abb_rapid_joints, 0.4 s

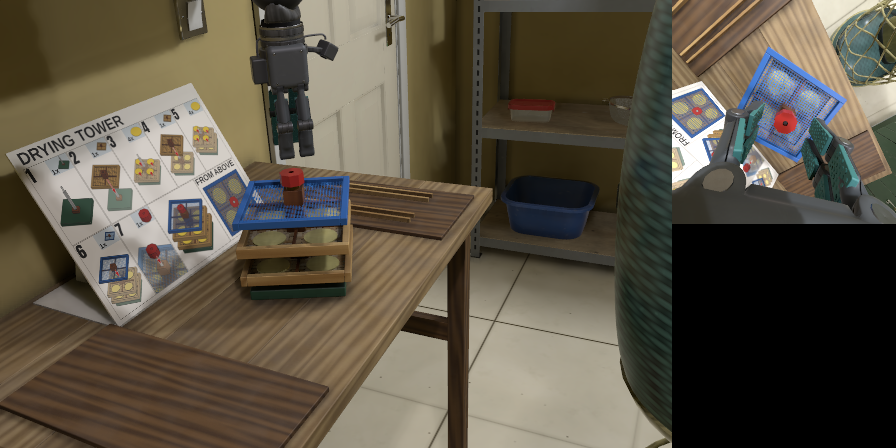R joints 147 -5 20 105 -10 -43 156, 698 -8 237, 0 0 -100, -78 62 0, 60. Torso joints 649. Camera 1 714 560, 59 -69 -43, -78 -63 -7
MoveAbsJ [147.2,-4.7,20.4,104.8,-10.3,-43.1,155.6], vmax, fine, tool0;
g_MoveTo 60.5;
Set_torso [648.6];

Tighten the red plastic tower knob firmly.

MoveAbsJ [151.8,1.5,17.0,109.0,-13.0,-45.0,152.1], vmax, fine, tool0;
Set_torso [647.8];
